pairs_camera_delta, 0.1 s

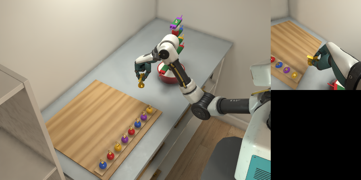R 28 -60 1320, -10 84 54, -90 -31 31, 0, tips 15 35 124, 17 55 125, 6 45 63, -10 42 57, -22 42 51. Base. Camera 1074, 0 -71 -70

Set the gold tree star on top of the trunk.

position x=+10 y=-18 z=+6 rotation rx=+0.4 ry=+1.2 rz=+2.1 grip=+1 thumb thumb_x=+1 thumb_y=+11 thumb_z=-3 index index_x=+1 index_y=-10 index_z=-4 middle middle_x=+0 middle_y=-1 middle_z=+0 ring ring_x=-1 ring_y=+1 ring_z=-1 little little_x=+0 little_y=+0 little_z=-1 | base forward=+0 left=+0 turn_left=+0.0
